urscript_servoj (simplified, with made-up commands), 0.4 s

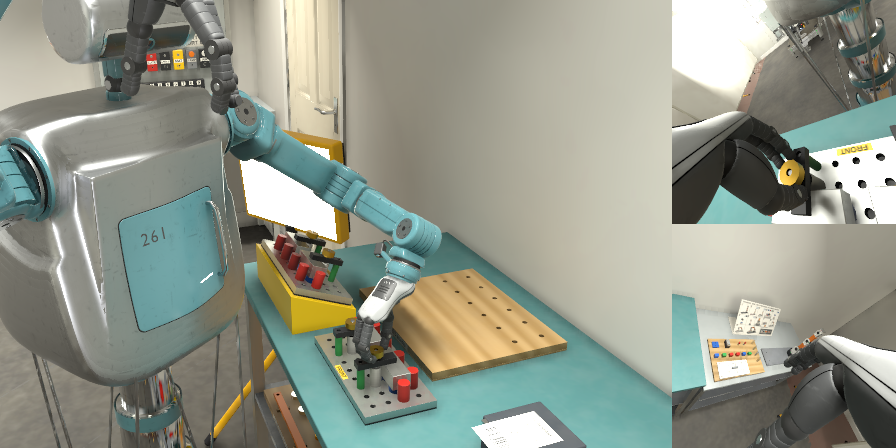R joints 126 40 -61 77 81 -115 34, 452 -280 661, 0 0 -100, 100 0 0, 96, tips 15 -12 123, 21 106 124, 4 106 125. L joints 27 50 -38 101 88 -75 -69, 365 231 94, 1 0 -100, 12 99 0, 32, tips 16 -22 124, 24 -69 125, 6 -70 125. Torso joints 442. Base. Camera 896 -704 767, -51 78 -37, 84 54 -2
right: servoj([2.1940, 0.6982, -1.0657, 1.3430, 1.4060, -2.0059, 0.5963])
right: rq_move(0)
right: set_thumb([0.015, -0.012, 0.123])
right: set_index([0.021, 0.106, 0.124])
right: set_middle([0.004, 0.106, 0.125])
left: servoj([0.4724, 0.8792, -0.6631, 1.7601, 1.5385, -1.3090, -1.2119])
left: rq_move(170)
left: set_thumb([0.016, -0.022, 0.124])
left: set_index([0.024, -0.069, 0.125])
left: set_middle([0.006, -0.070, 0.125])
set_torso([0.442])
set_base([0.000, 0.000, 0.0000])

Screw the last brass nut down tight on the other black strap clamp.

right: servoj([2.1942, 0.7000, -1.0649, 1.3450, 1.4070, -2.0066, 0.5969])
left: servoj([0.4614, 0.8366, -0.6609, 1.8152, 1.3948, -1.1949, -0.9031])
left: rq_move(147)
left: set_thumb([0.016, -0.019, 0.124])
left: set_index([0.023, -0.075, 0.125])
left: set_middle([0.006, -0.074, 0.125])
set_base([0.000, 0.000, 0.0001])
